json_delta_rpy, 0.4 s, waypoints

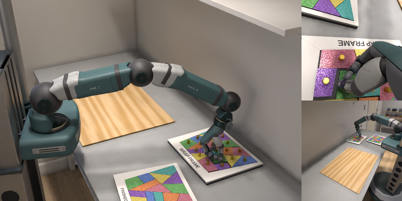R 663 -36 26, 23 -27 -94, -88 36 -32, 0, tips 21 27 124, 20 40 115, 5 40 64. Base. Camera 302 -1335 985, 8 88 -46, 99 -11 -4

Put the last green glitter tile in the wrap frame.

{"arm": {"position": {"x": -0.4, "y": 0.5, "z": 0.0}, "rotation": {"roll": 0.1, "pitch": -0.1, "yaw": 0.6}, "grip": 0.03, "thumb": {"thumb_x": 1.1, "thumb_y": -5.1, "thumb_z": 0.0}, "index": {"index_x": 0.0, "index_y": 1.9, "index_z": 0.9}, "middle": {"middle_x": 0.0, "middle_y": 0.1, "middle_z": 0.0}}}
